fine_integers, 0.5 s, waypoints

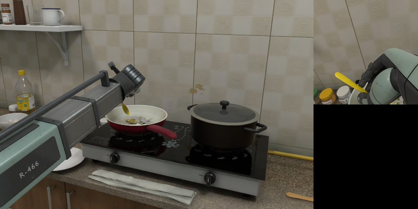R 518 588 268, -36 67 -65, 83 55 11, 7, tips 15 36 124, 24 59 125, 6 58 125, -10 41 62. Camera 231 -488 574, 37 88 -30, 92 -38 1
51839,58771,26832,-10610,-21117,-6243,706,1505,3628,12374,2371,5886,12482,598,5783,12467,-1004,4122,6166

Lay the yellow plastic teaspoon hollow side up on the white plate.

33148,62509,24468,-9684,-27892,-4428,553,1509,3771,12313,2368,5898,12474,598,5819,12453,-1004,4081,6165
